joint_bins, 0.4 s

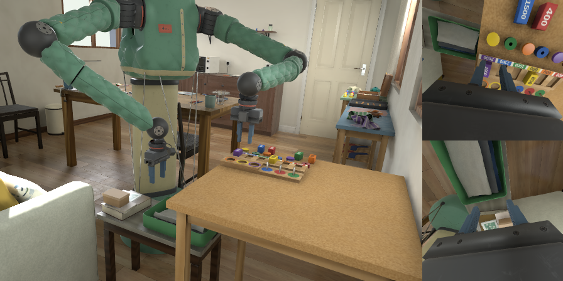R joints 72 45 -122 109 -123 54 45, 566 -224 641, 0 0 -100, 56 -83 0, 60. L joints 67 30 -86 95 69 -83 11, 770 51 834, 0 0 -100, 81 59 0, 31. Torso joints 758. Base. Camera 1693 -609 1151, -84 47 -28, 47 88 5

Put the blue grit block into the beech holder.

128 128 128 128 128 128 128 138 125 144 130 140 127 129 130 72 128 128 128 128
